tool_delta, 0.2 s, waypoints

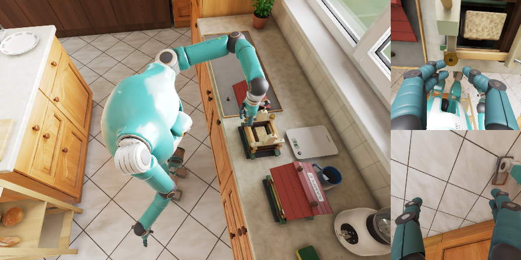R -291 1452 104, 1 100 0, 19 0 98, 126, tips 0 -75 146, 12 74 147, -12 74 147. L 235 836 539, -1 100 0, 15 0 -99, 27, tips 0 21 145, 12 -25 147, -12 -21 146. Base. Camera 1866, 0 86 50, 100 0 0

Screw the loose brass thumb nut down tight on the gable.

R500500500500501499500i500500500m500500500 L515503500500500499499t500500500i500503499m500501500 B501501500
